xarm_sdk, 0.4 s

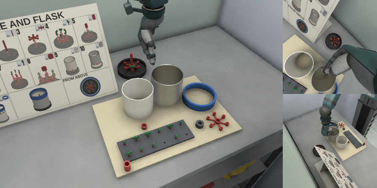R 612 135 140, -60 9 -80, 79 -12 -60, 0, tips 23 27 126, 20 40 114, 6 40 63. Base. Camera 131 447 573, 61 -34 -72, -50 -87 -1
arm.set_servo_cartesian([612.4, 135.4, 140.4, -142.8, 0.1, 81.6])
arm.set_gripper_position(0)
arm.move_thumb(22.5, 27.3, 125.5)
arm.move_index(19.6, 40.4, 114.3)
arm.move_middle(5.7, 40.1, 63.4)
base.move(0.0, 0.0, 0.0)

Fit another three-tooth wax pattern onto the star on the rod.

arm.set_servo_cartesian([651.2, 121.5, 122.1, -143.2, -0.3, 38.4])
arm.move_thumb(21.7, 32.4, 124.5)
arm.move_index(20.5, 37.4, 112.5)
arm.move_middle(5.7, 39.7, 63.7)
base.move(0.2, 0.0, 0.0)
